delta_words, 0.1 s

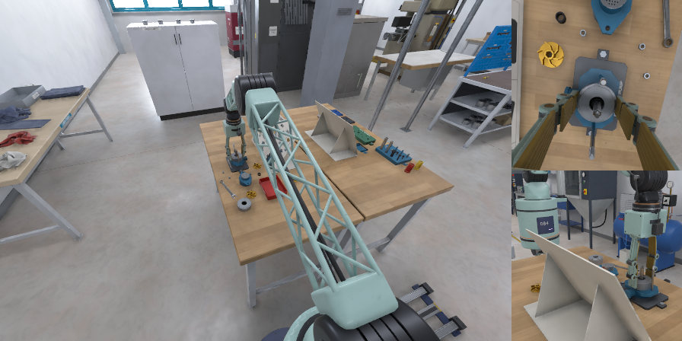R -127 786 1039, 0 100 0, -94 0 -34, 74. Camera 858, 0 66 75, 100 0 0

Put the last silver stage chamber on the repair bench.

R up 22 tipaway 0 close 10
